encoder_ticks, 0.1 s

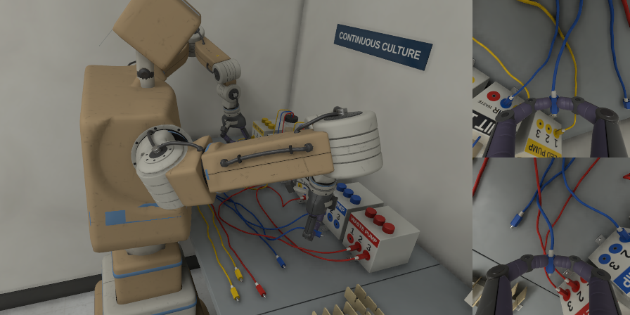R joints 117 32 -116 110 -67 11 129, 404 -224 77, 9 7 -99, 78 62 11, 6, tips 0 -12 129, 0 10 130. L joints 124 41 -125 124 -69 -4 125, 397 314 77, 26 10 -96, -70 70 -11, 6, tips 0 16 130, 0 -7 131. Torso joints 422. Base. Camera -56 -786 635, 34 82 -46, 94 -34 7
3384,2414,732,3305,1291,2174,3515,6,0,-12,129,0,10,130,3462,2512,629,3461,1260,2007,3465,6,0,16,130,0,-7,131,422,0,0,2048

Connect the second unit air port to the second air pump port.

3374,2394,732,3261,1322,2184,3387,0,0,9,113,0,-21,102,3452,2491,637,3414,1323,2040,3351,0,0,3,122,0,13,117,422,0,0,2048
